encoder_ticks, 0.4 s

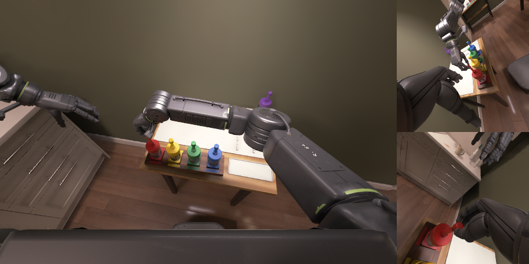R joints 67 -2 -84 79 59 -56 13, 463 204 1062, -1 -1 -100, 37 93 -1, 11, tips 13 27 104, 21 50 106, 6 50 105, -9 36 47, -18 35 43. L joints -49 98 42 96 130 -68 -73, 437 391 1168, 0 1 -100, -26 97 1, 81, tips 13 10 103, 18 -89 104, 3 -90 105, -11 -90 102, -24 -88 86. Torso joints 898. Base. Head 0 55. Camera 126 3 1557, 57 0 -82, 0 -100 0
2810,2028,1098,2943,2714,1411,2192,11,13,27,104,21,50,106,6,50,105,-9,36,47,-18,35,43,1493,3162,2525,3138,3522,1274,1216,81,13,10,103,18,-89,104,3,-90,105,-11,-90,102,-24,-88,86,898,0,0,2048,2048,2674

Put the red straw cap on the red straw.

2796,2038,1101,2943,2722,1429,2182,0,15,43,99,19,41,103,5,43,102,-9,36,47,-18,35,43,1493,3162,2525,3138,3522,1274,1216,81,13,10,103,18,-89,104,3,-90,105,-11,-90,102,-24,-88,86,898,0,0,2048,2049,2674
